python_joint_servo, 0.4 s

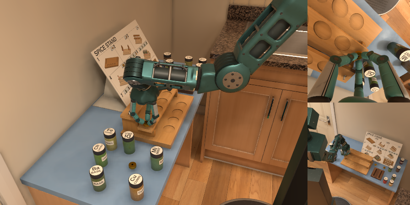R joints 5 25 72 -40 -101 -88, 500 -107 94, 0 0 -100, 24 97 0, 13, tips 0 -12 153, 14 8 153, -13 8 152. Torso joints 829. Base. Camera 446 626 680, 3 -82 -57, -100 -2 -3
arm.servo_j([0.085, 0.438, 1.249, -0.706, -1.764, -1.528])
arm.gripper.move(0.013)
arm.move_thumb(0.000, -0.012, 0.153)
arm.move_index(0.014, 0.008, 0.153)
arm.move_middle(-0.013, 0.008, 0.152)
torso.move(0.829)
base.move(0.000, 0.000, 0.000)

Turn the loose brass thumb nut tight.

arm.servo_j([0.086, 0.441, 1.243, -0.708, -1.763, -1.526])
arm.gripper.move(0.008)
arm.move_thumb(0.000, -0.012, 0.152)
arm.move_index(0.010, 0.006, 0.153)
arm.move_middle(-0.011, 0.007, 0.152)
